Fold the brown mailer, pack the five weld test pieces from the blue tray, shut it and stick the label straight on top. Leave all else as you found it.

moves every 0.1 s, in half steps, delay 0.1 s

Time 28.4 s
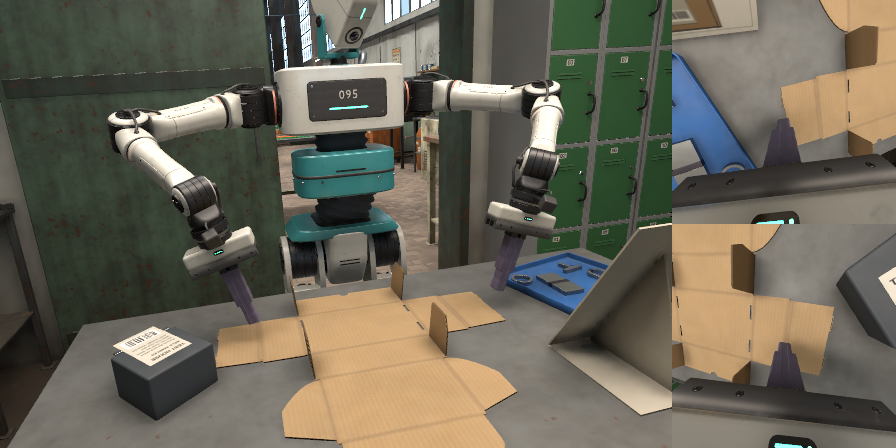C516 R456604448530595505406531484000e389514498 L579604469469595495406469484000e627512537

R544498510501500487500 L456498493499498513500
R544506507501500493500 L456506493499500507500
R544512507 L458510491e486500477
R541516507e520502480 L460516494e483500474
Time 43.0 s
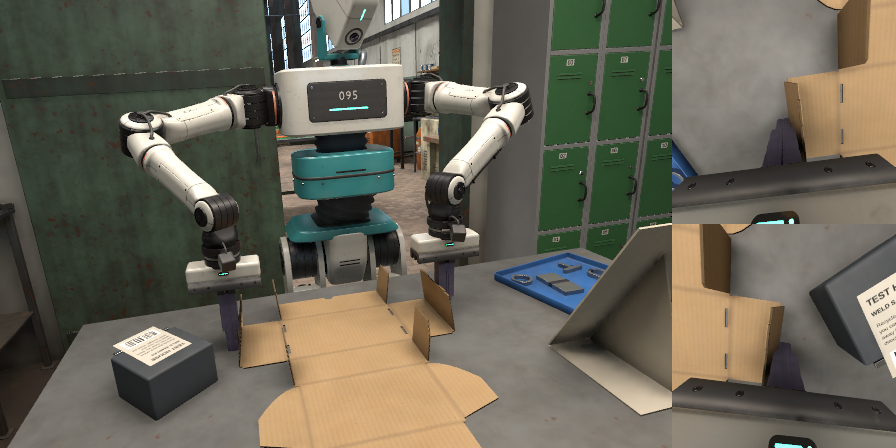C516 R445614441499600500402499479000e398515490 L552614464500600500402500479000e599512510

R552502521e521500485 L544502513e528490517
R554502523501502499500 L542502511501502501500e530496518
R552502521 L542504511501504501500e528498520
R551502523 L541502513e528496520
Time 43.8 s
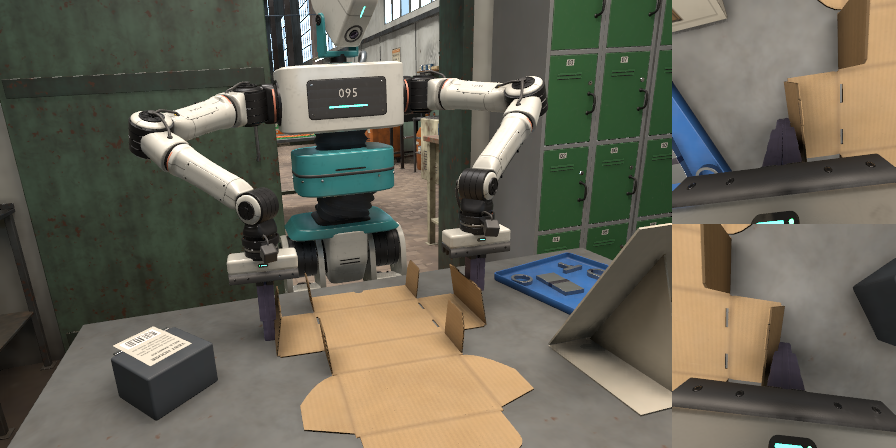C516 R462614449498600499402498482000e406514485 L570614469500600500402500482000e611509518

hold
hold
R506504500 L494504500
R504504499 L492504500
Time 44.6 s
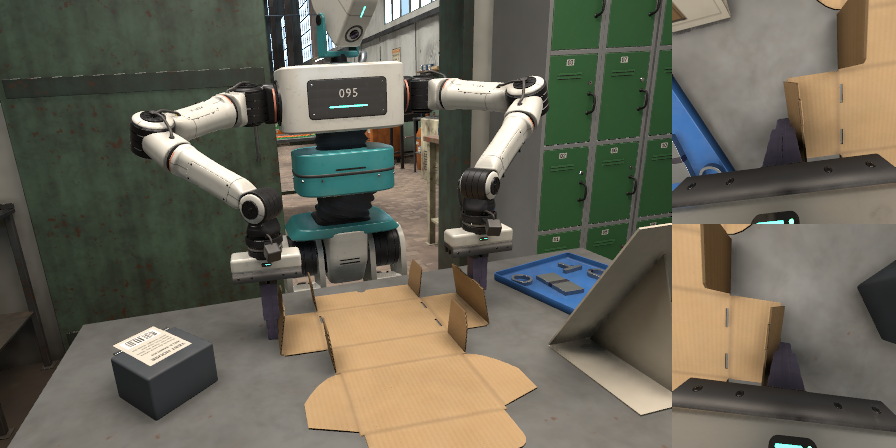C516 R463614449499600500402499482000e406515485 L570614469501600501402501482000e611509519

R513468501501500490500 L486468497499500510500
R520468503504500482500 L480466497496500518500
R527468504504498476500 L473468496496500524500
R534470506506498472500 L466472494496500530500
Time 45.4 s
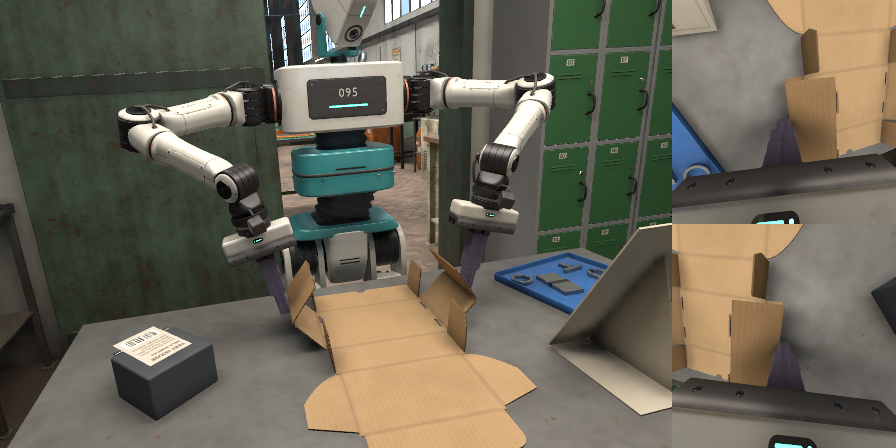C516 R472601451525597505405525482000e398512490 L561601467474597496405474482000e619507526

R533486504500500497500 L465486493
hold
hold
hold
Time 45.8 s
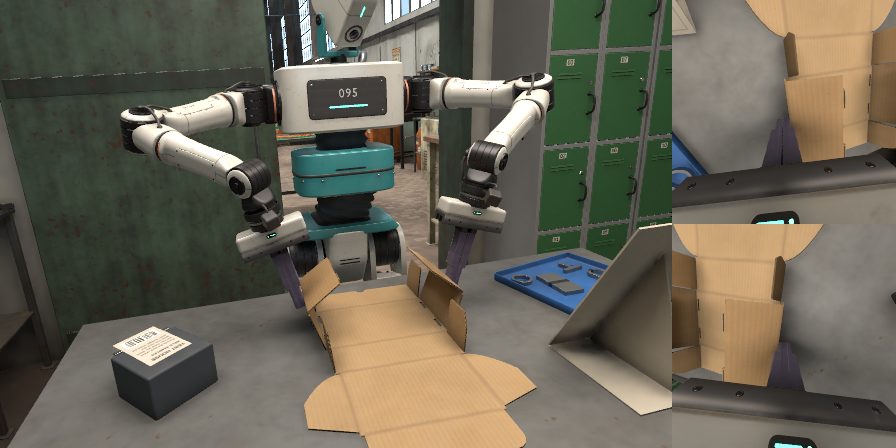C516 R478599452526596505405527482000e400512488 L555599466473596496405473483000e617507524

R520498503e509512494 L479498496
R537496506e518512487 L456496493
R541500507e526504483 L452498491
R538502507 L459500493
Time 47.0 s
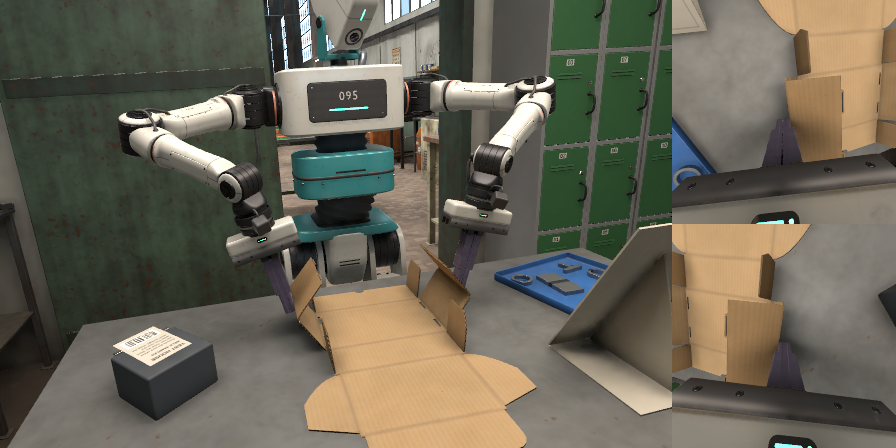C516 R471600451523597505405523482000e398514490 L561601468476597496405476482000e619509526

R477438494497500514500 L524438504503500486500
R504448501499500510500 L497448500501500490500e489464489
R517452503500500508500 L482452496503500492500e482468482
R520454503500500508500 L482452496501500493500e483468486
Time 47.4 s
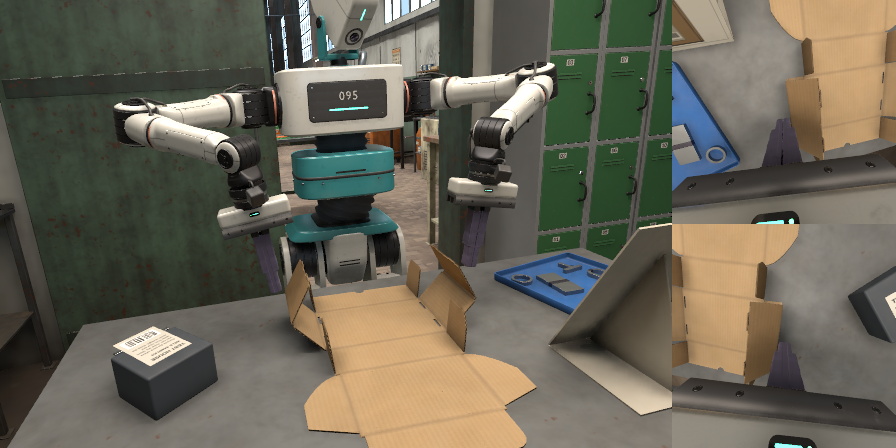C516 R467588450514599502403515481000e396508490 L565588468485599497403485482000e620501527

R527458504500500506500e523476483 L475458494501500496500e490480493
R533462507499500504500 L469462494501500496500e476480479
R535462507499500504500 L465464493503500494500
R533468507500500506500 L465468493501500496500
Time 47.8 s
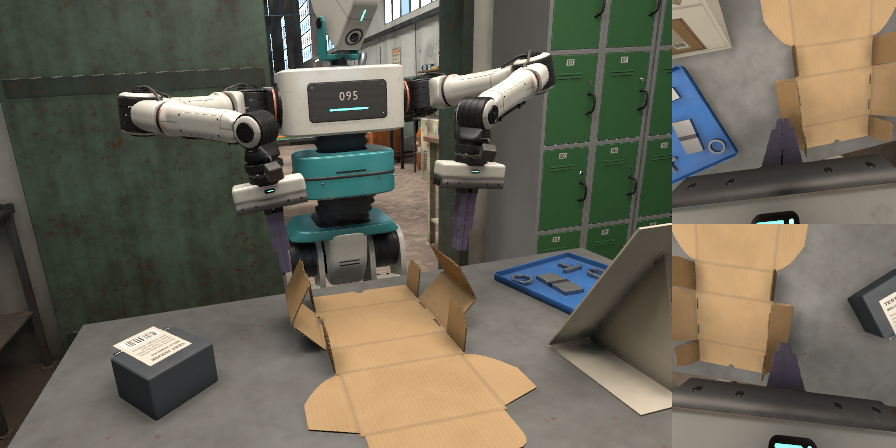C516 R473579451510600501402510481000e401503487 L559579467490599498402489482000e616496523

R521480504 L479480496
hold
hold
hold
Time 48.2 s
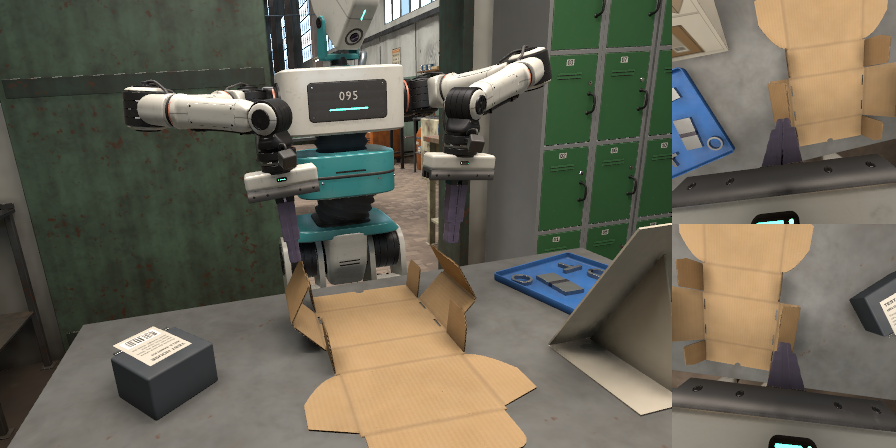C516 R477575452508600502402508481000e405501484 L555575466491600499402491481000e612493520

R537504520493502493500 L496502467490500496500
R576506540486504486500 L495502435480500491500
R590508548484504484500 L495502424476498490500
R590510548486504483500 L496502422475498491500
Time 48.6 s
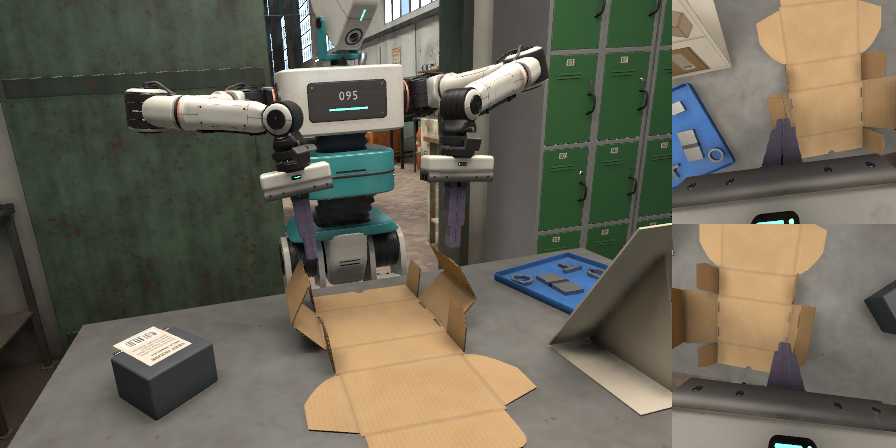C516 R488576457514599494402513482000e406502484 L554575457495599489402493482000e609493518

R589516544486504483500 L496504422475498491500
R588522540486504483500 L496504422475498491500
R588534534486504483500e554522478 L496508425475500491500e469500480
R586544527484504484500 L497516426475500491500
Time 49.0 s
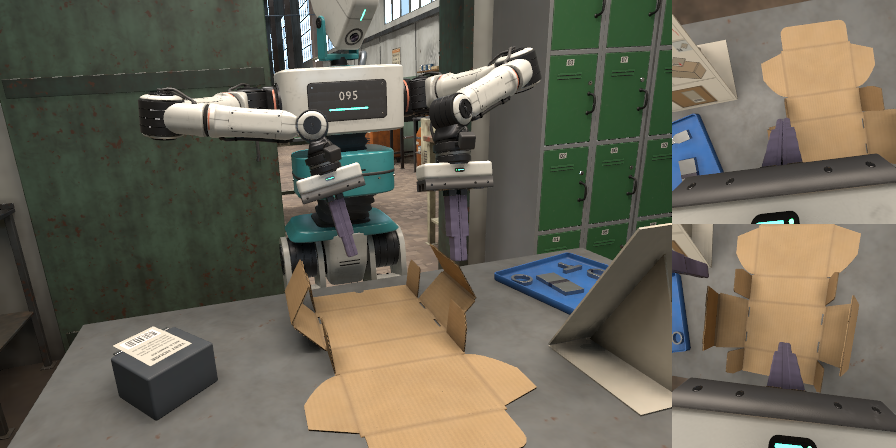C516 R507580466525595483404523484000e414505480 L553576440501596471402496482000e603493513

R583552521484504484500 L500532435475498491500
R579558517486504483500 L500548446475498491500
R574566512486504483500 L502562459479500493500
R569570504484506484500 L504568467483500494500
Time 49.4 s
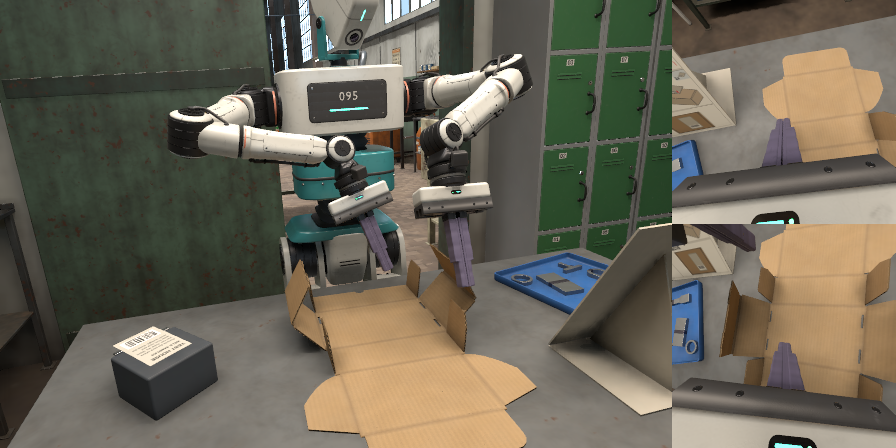C516 R526592471535589472407532483000e428514476 L553584427508589455402499482000e596497509

R565576500484506484500 L506572475
R557578497484504484500 L506570477
R531562497490502490500 L503554492
R508542497 L499536504
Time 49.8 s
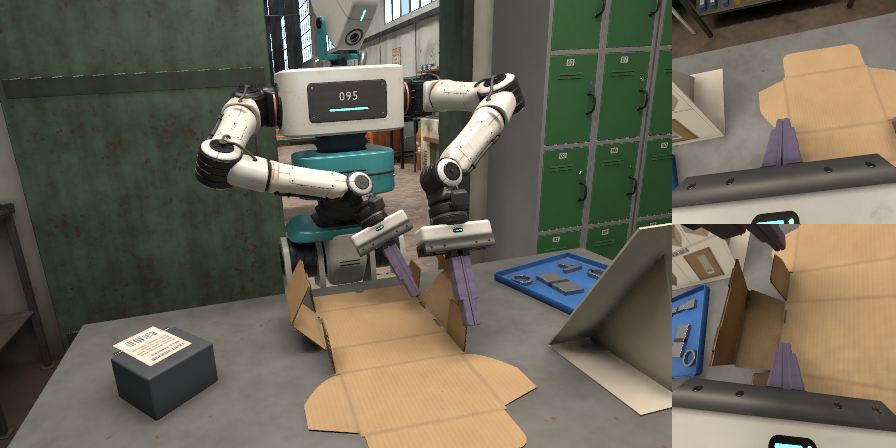C516 R539608472543582462410540483000e439530478 L554600422509586451402500482000e592507507

R497534494 L499518510
R497532497 L499512513
R496528499 L499510516
L496514521
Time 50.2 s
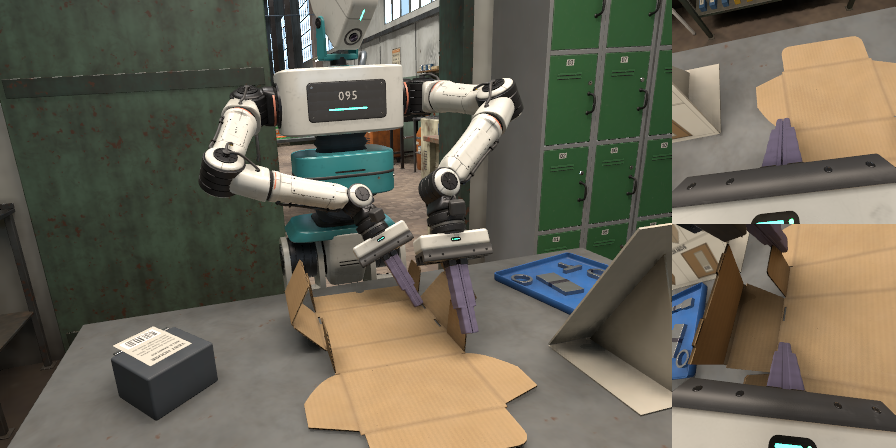C516 R540612471545580460411541482000e440535480 L554602423509586449402500482000e591510507

L493512527
L491508531506500500500
L490502538510500501500
L489496545511500503500
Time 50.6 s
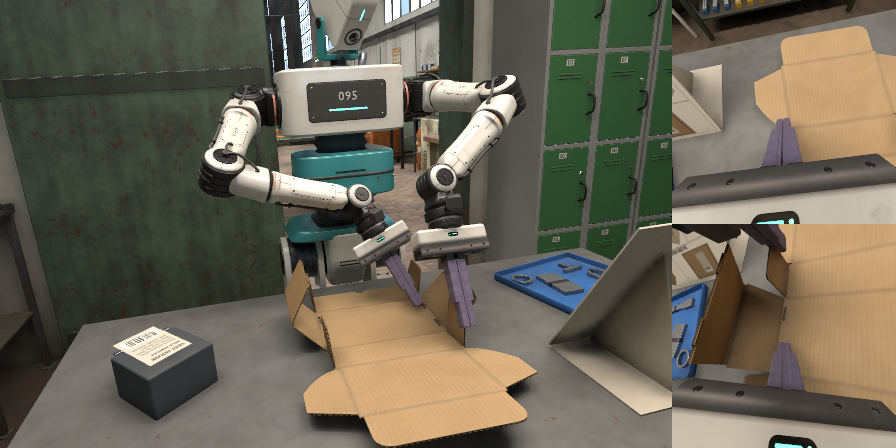C516 R540612471545580460411542482000e440535480 L553600426510585448402500482000e593508507

L487492549513500504500
L484490552516500507500
L484492555518500507500
L484496558520500506500
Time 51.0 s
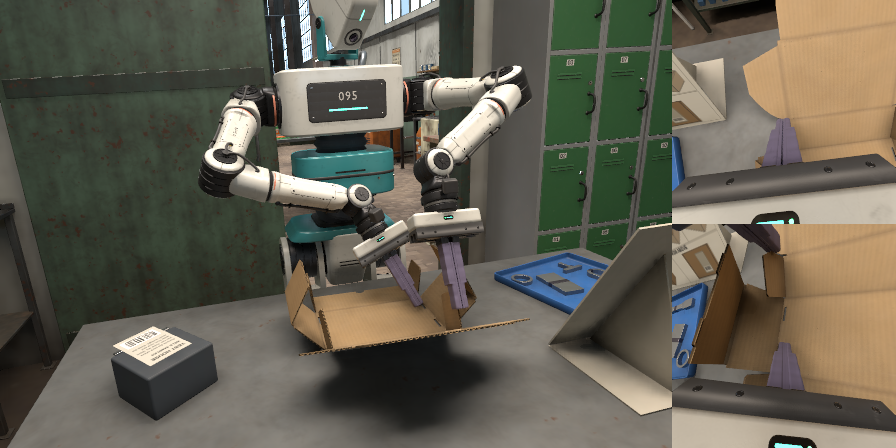C516 R540612471545580460411542482000e440535480 L551594433507588453402498481000e597503509

L487502561521500504500
L487508564523500506500
L489516559523502506500
L491520551523502506500
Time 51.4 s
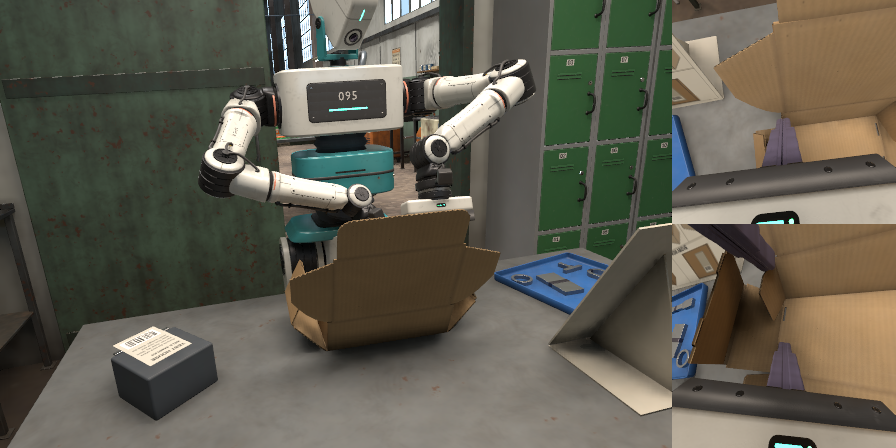C516 R540612471545580460411542482000e440535480 L548592445504593464402497481000e600500511

L493526541521500504500
L494526534517500503500e493502496
L499526521e493502496
L500526514e499508499
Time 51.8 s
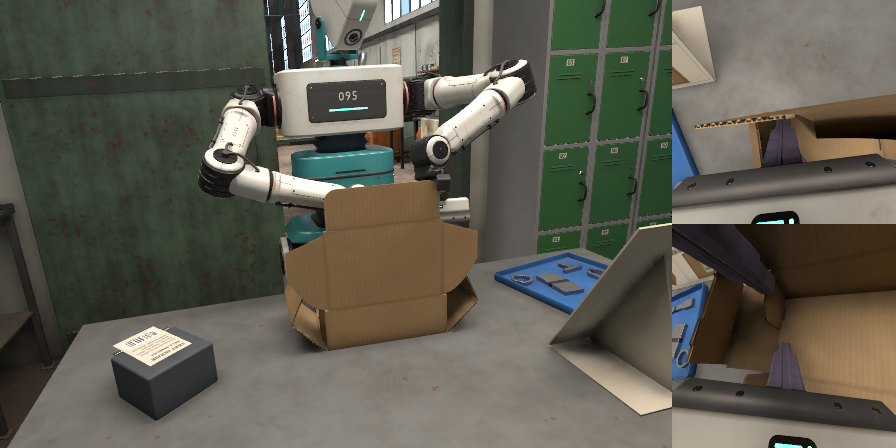C516 R540612471545580460411542482000e440535480 L546595452502597474402497481000e600500511

L500526514e497512497
Le497514497
hold
hold
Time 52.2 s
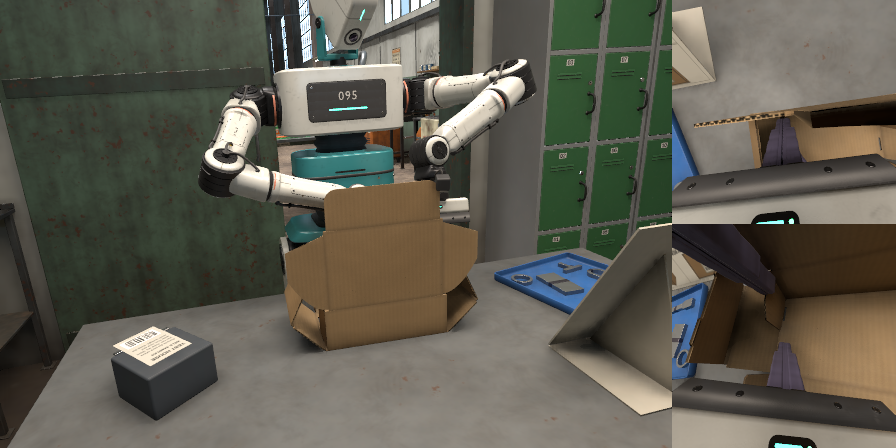C516 R540612471545580460411542482000e440535480 L546595452502596473402497481000e600500511

R467510524
R442496552504500504500
R438492579511498514500
R457482585517498520500 L503526511
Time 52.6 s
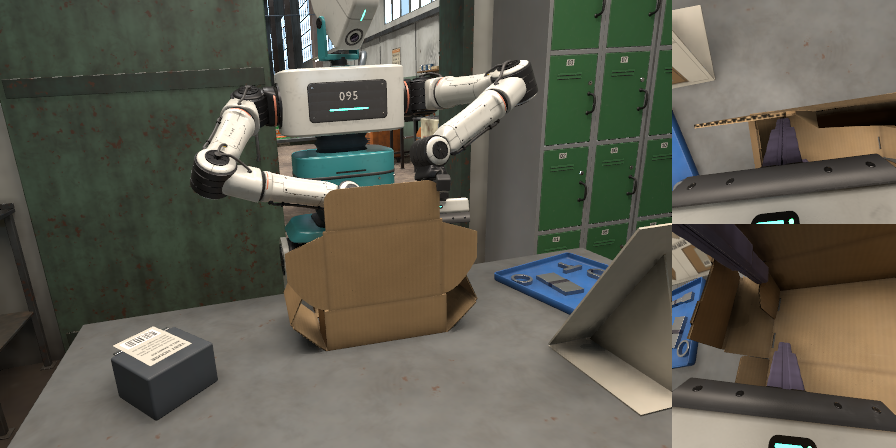C516 R532611479544581461410540483000e435536480 L546595452502596474402497482000e600500511

R471482588520498523500
R478486592520496526500
R488486593520496526500
R503484585521498524500
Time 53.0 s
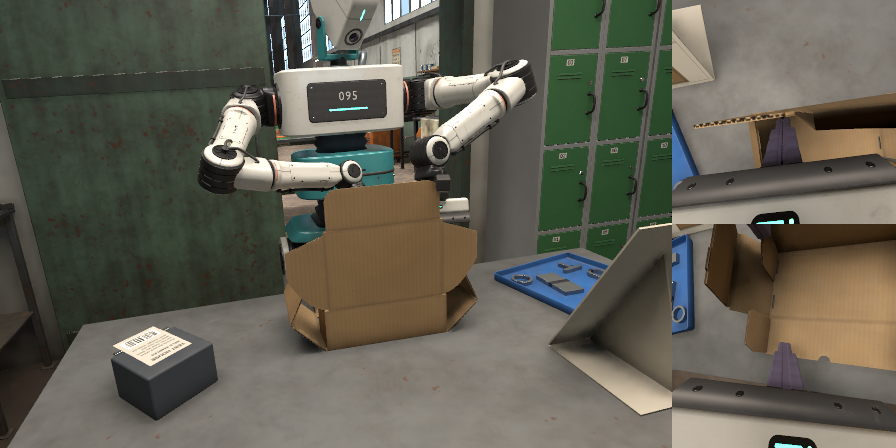C516 R527607499531592474405528485000e440533479 L546595452502597474402497481000e600500511

R537484557517498520500
R568484523511498514500
R555490496507498507500
R524498479
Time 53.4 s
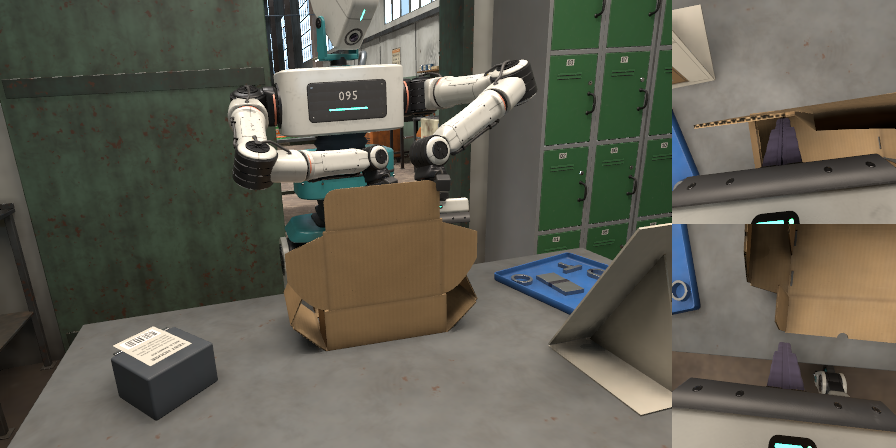C516 R536603509519597484402517486000e458532480 L546595452501597474402496481000e600500511

R504502473
R503502475
R506500480
R506500480
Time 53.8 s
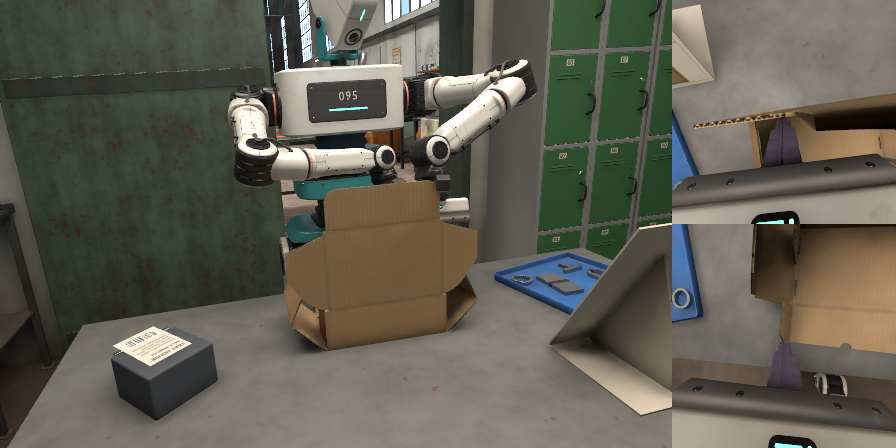C516 R538603504519597485403517486000e458531479 L546595452501597474402497481000e600500511

R504496479
R503490477497502500500
R503484469489506500500
R503482463479508501500
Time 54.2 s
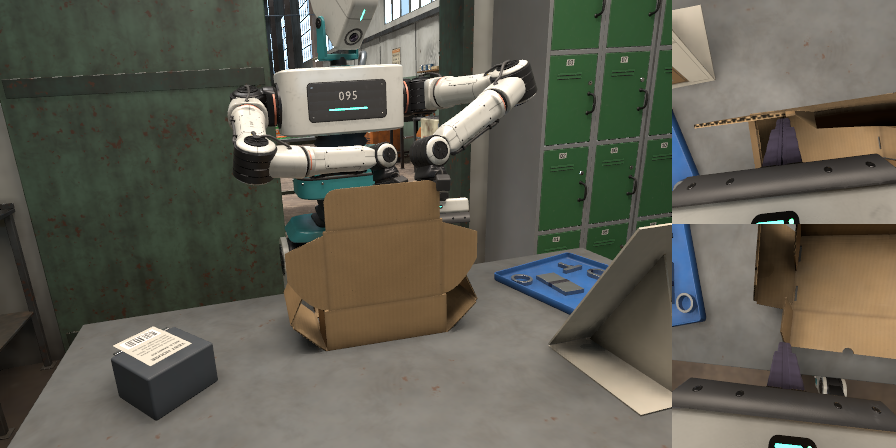C516 R538601502519597485402517486000e458530479 L546595452501596474402496481000e600500511

R503486463477504506500
R503490463477500511500
R503492463479498513500
R502494465480498514500
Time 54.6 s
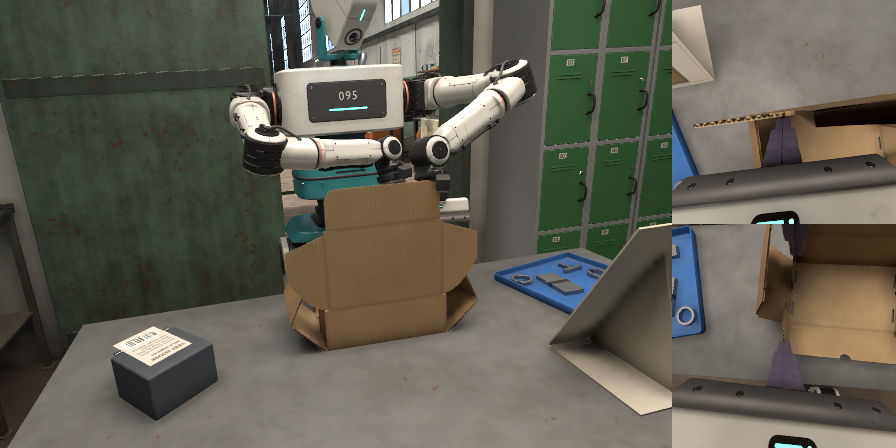C516 R539597496514594470402510485000e464526479 L546595452502596474402496481000e600500511

R502498465480496511500
R502500465480494508500
R502502465482492507500
R503502466482490507500
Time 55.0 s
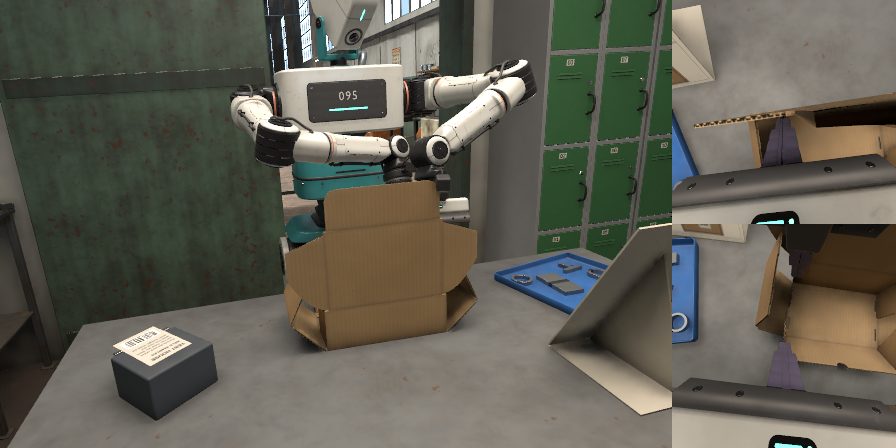C516 R540595491510590458402501480000e470522480 L546595452502596474402497481000e600500511

R503502466482488504500
R503502469482484501500
R502502467483482500500
R500504466483482500500
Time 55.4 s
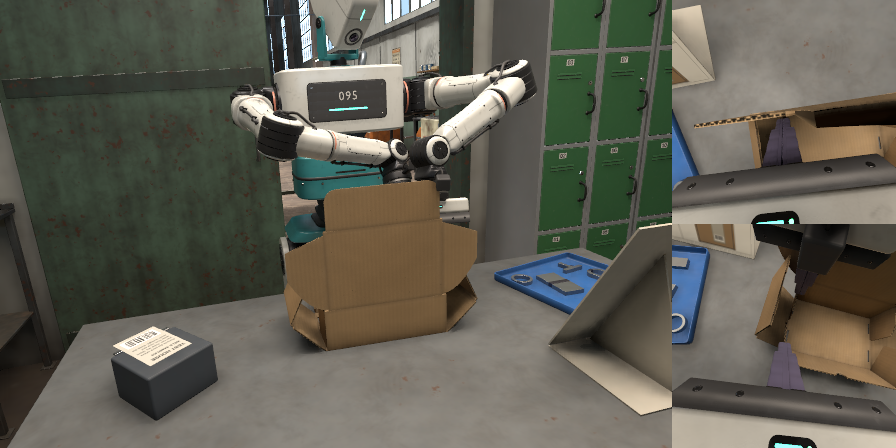C516 R541594486513584448405496469000e472519480 L546595452501596474402496482000e600500511

R503508460479480496500
R504512456476478493500
R503518458480486494500
R500522463486496497500
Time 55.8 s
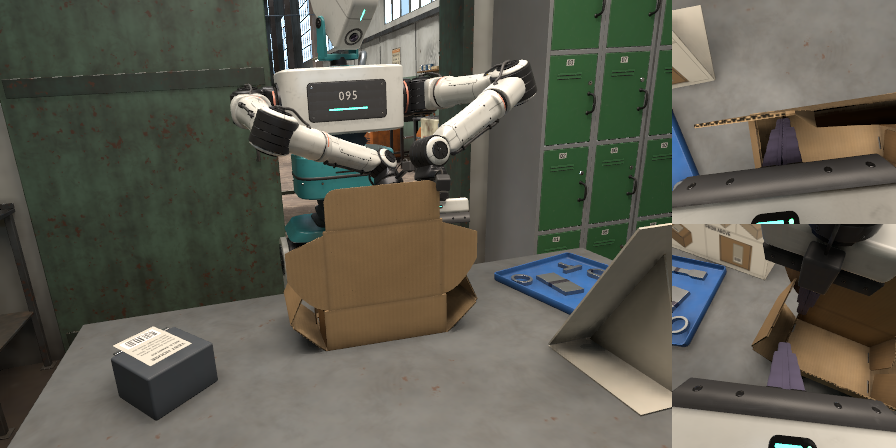C516 R542593478526574438410495456000e469516478 L546595452502596474402496482000e600500511

R500526475494500500500
R500528489
hold
R497526503
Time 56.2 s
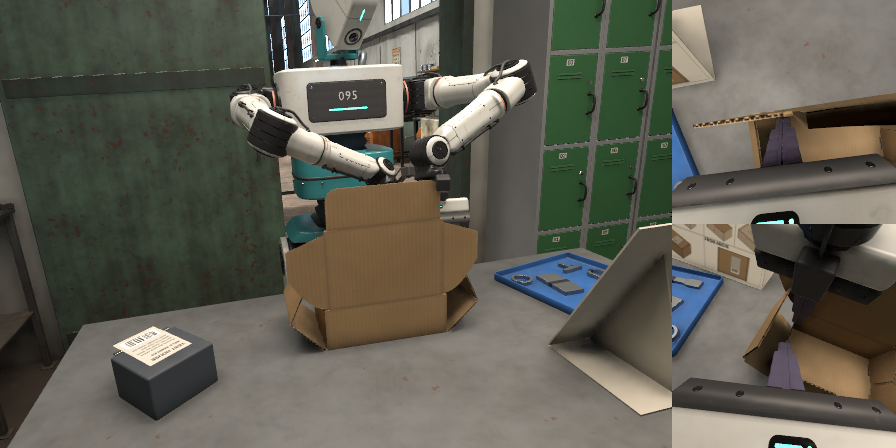C516 R543593473527569433410494457000e469517478 L546595452502596474402497481000e600500511

R496526504506498503500
hold
hold
R496532504 L503518511516498501500
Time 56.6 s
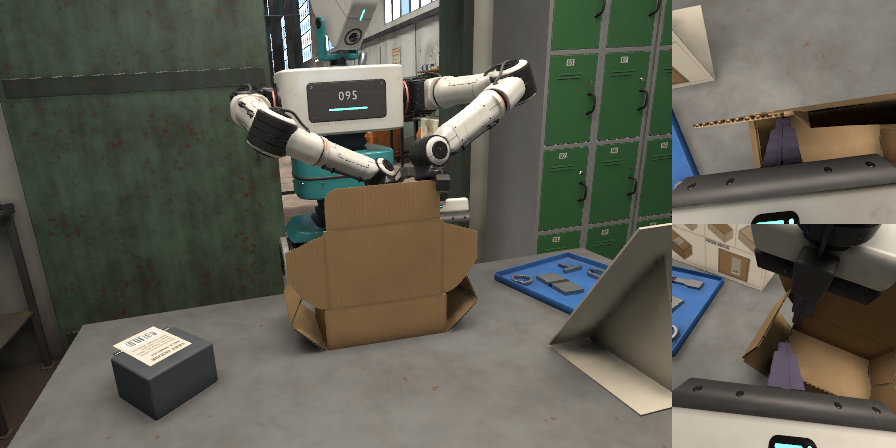C516 R543593473528568433410494456000e468517478 L546595452502596474402497481000e600500511

R497538503 L503512517524498504500
L496512533525500506500
L493510544523500506500
R493538507 L491510545524500504500
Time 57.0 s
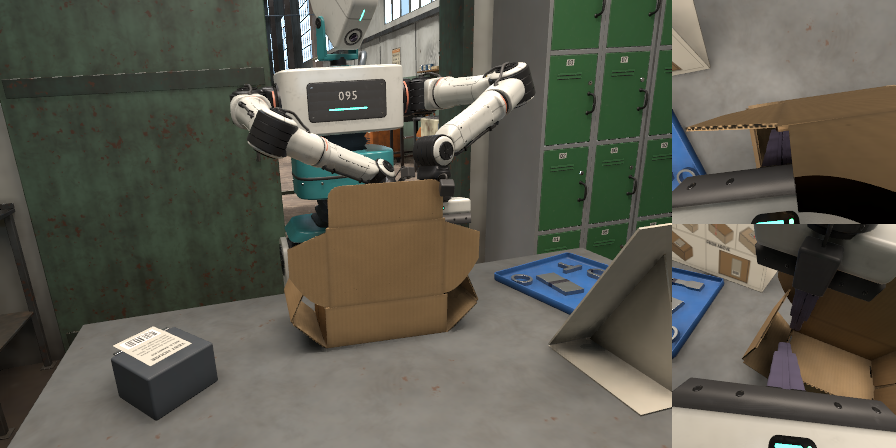C516 R544594472529568432410494456000e469517478 L546596457499599487402497480000e599501510

L493510538524502504500
L496514527
L500516511
L501518504
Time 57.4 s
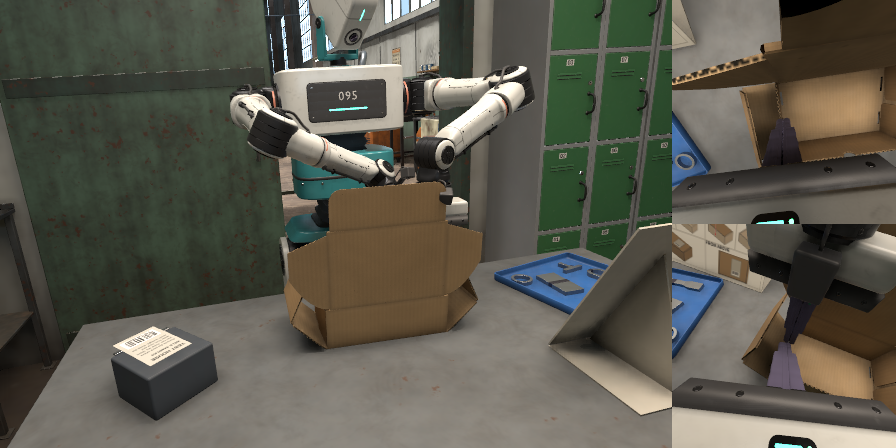C516 R543594472529567432410494456000e469517478 L545597464497600499402497481000e599503510

L500518500
L500520506
L500522511
L500524508
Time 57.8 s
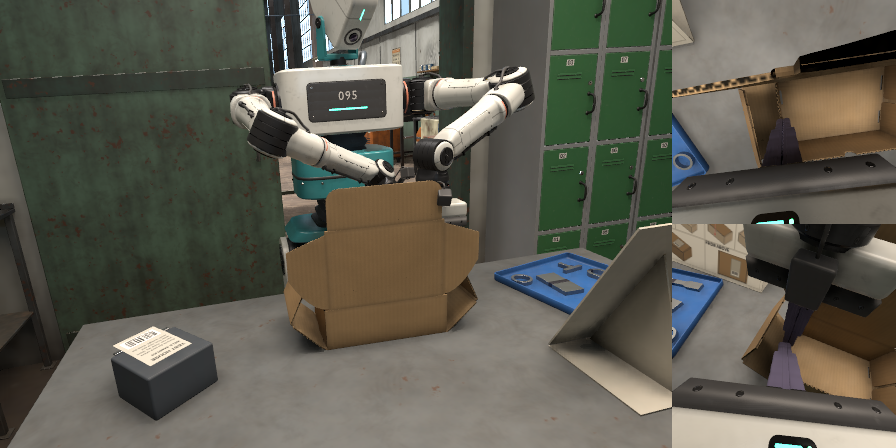C516 R543594472528567432410494457000e469517478 L544598464497600498402497481000e599504510

L500526506
L501526504
L501526504504500501500
hold
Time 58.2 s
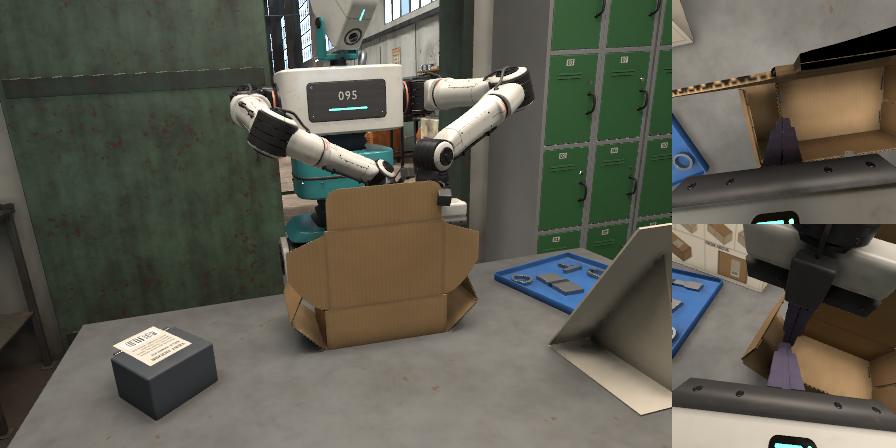C516 R543594472528567431410494457000e469517478 L544598464497600499402497481000e599504510

hold
R491516511
R489494514 L503526503
R477470514 L503526503
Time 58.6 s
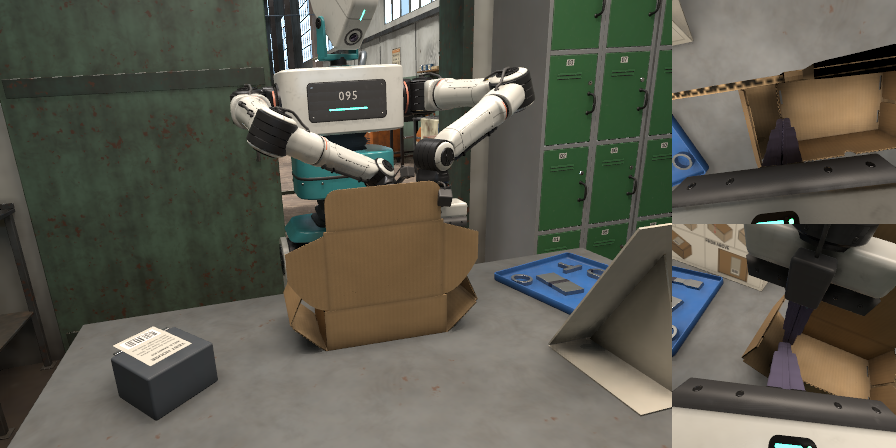C516 R542593473528569433410493456000e468517478 L544598464497600499402497480000e599504510

R470452507
R479468504
R492492500
hold
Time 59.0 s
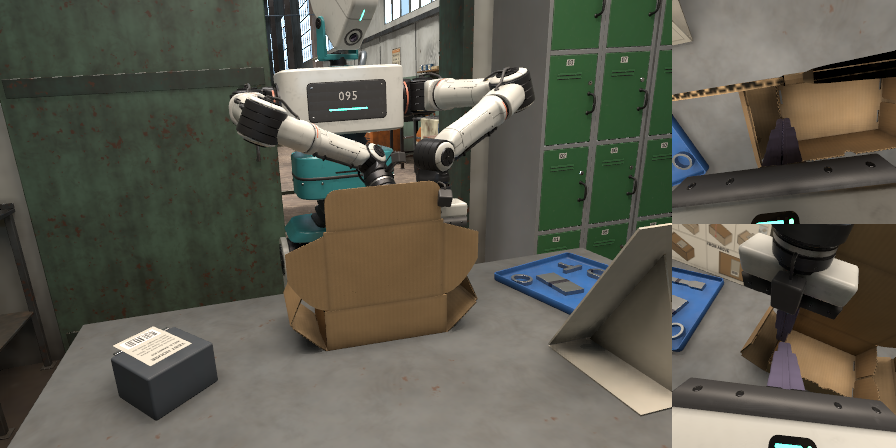C516 R538586475527571435411494456000e464511476 L544598464497600500402497481000e599504510

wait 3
R503504497
hold
R503504497
hold
hold
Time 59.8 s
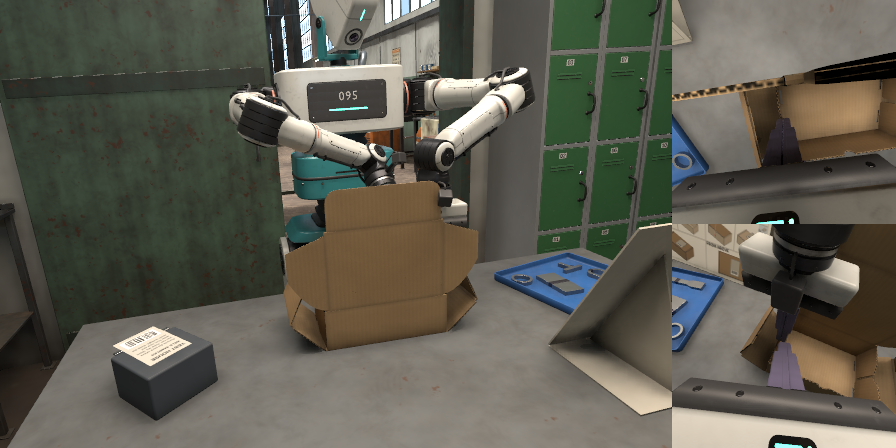C516 R538586475527571435411494456000e464511476 L544598464497600500402497480000e599504510

hold
R462494498511506492540
R424486497524510482540
R408482490530512479540
R411482481528512480540
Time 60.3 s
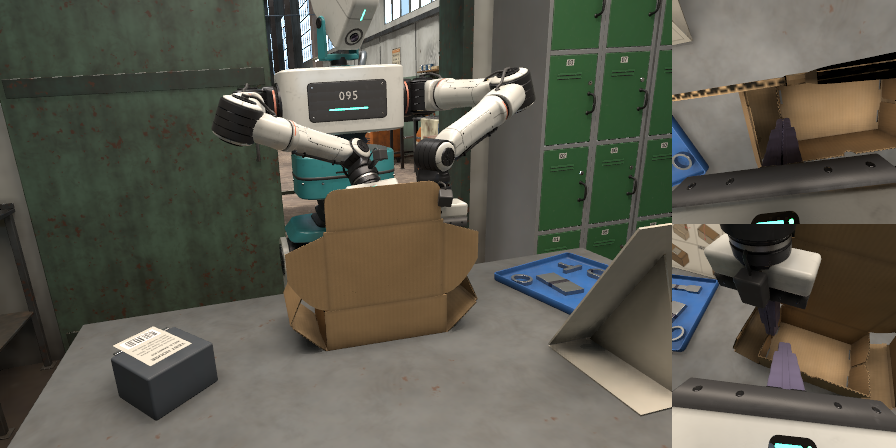C516 R527584475531575441408506460000e453509474 L544598464497600500402497480000e599504510

R417482470528512480540
R422484459528512480522
R424484452530512482500
R424482449530512482500
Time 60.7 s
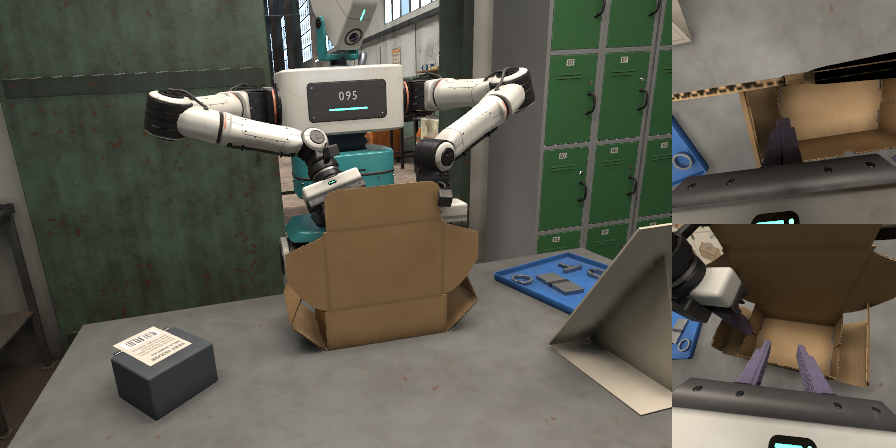C516 R509580468538581455408528472048e418505478 L544598464497600500402497480000e599504510

R425482447528512480500
R427484449528512480500
R424486452528512480500
R421488454527512482500
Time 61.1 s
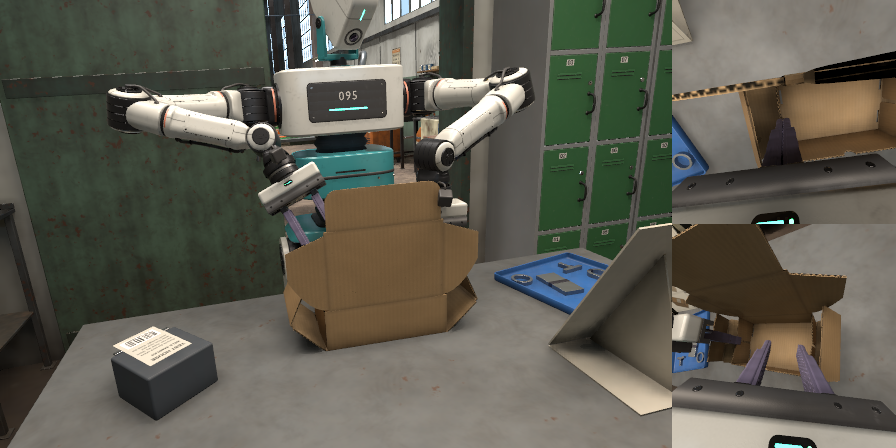C516 R492575458547583469412546489048e392502494 L544598464497600500402497481000e599504510

R418498463528512480500
R417510470527512479500
R417520476527512479500
R422532481527510482500
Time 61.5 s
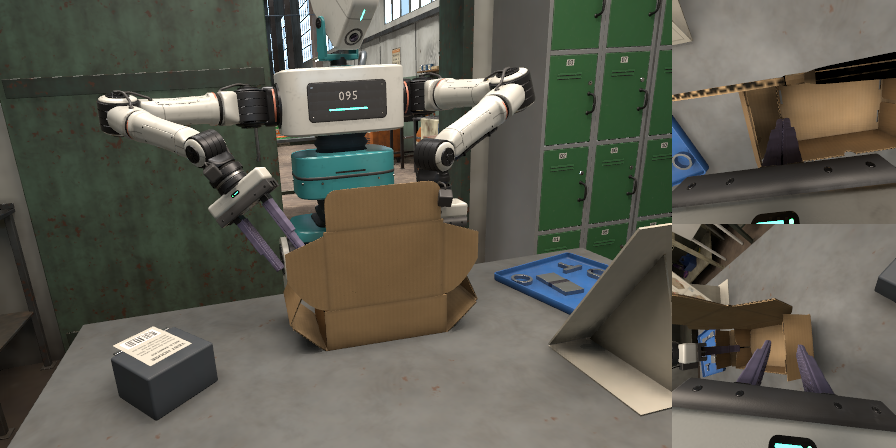C516 R473575450558579480420560507048e380504509 L544598464497600500402497480000e599504510

R449556489517506489500
R477580494
R499592499
R513588501500498503500e521516468
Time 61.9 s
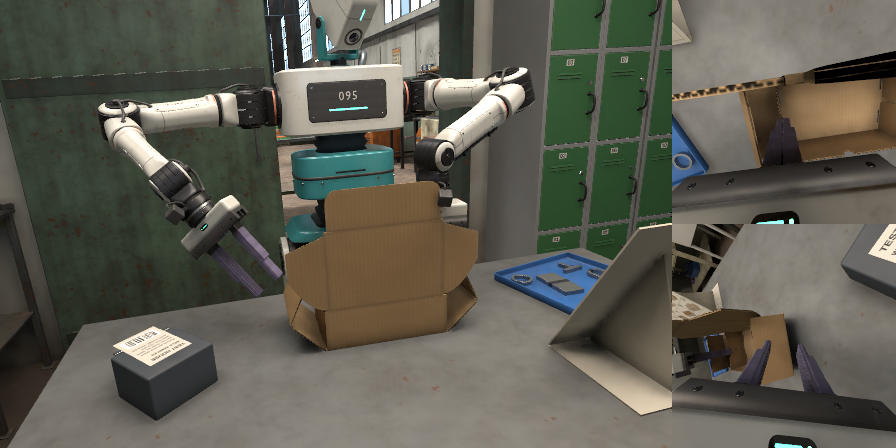C516 R464589448563576486426565517048e377508512 L544598464497600500402497481000e599504510

R537554506500488503500
R557518509500478500500
R564504513500474500500
R561502513501474501500
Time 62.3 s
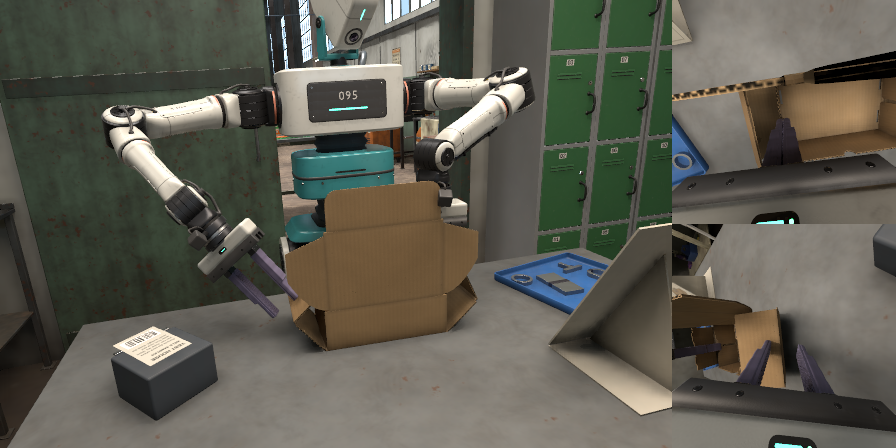C516 R473598450564576493424565508048e383511504 L544598464497600500402497481000e599504510

R547498510500478503500
R530494507500484506500
R528490506500484511500
R533490504499482518500e538474462
